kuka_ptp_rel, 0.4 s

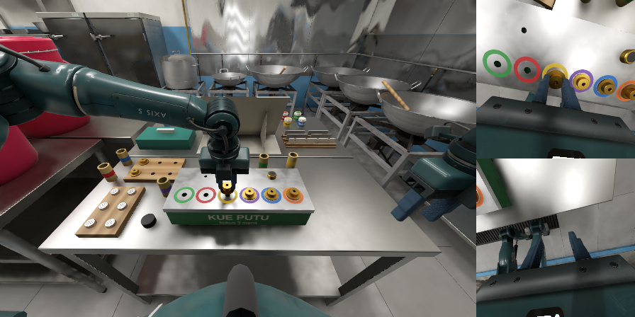R joints 108 86 -86 131 -74 106 -133, 296 -341 195, -1 0 -100, 0 -100 0, 50. L joints 114 20 -109 107 -78 74 -97, 417 36 141, 13 1 -99, 0 -100 -1, 24. Torso joints 308. Base. Head 1 38. Camera 116 1 469, 79 1 -62, 1 -100 0

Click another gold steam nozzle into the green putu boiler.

L: PTP_REL {A1 -0.17, A2 -0.12, A3 -0.08, A4 -0.06, A5 -0.18, A6 -0.12, A7 0.09}
L: GRIP(0.3)
